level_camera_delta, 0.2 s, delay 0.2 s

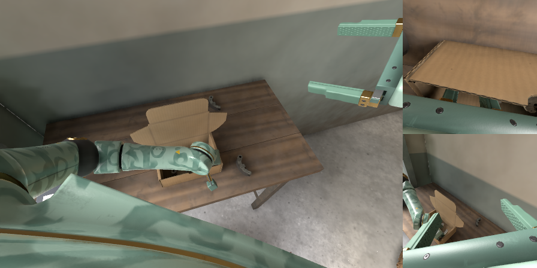R 221 207 286, -72 33 61, 49 -38 78, 110. L 12 662 310, 8 91 41, -99 13 -10, 30. Base. Head 19 57. Camera 685, 0 84 54, 100 0 0

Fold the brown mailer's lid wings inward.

R500500500 L500499499500500500510 B500500500
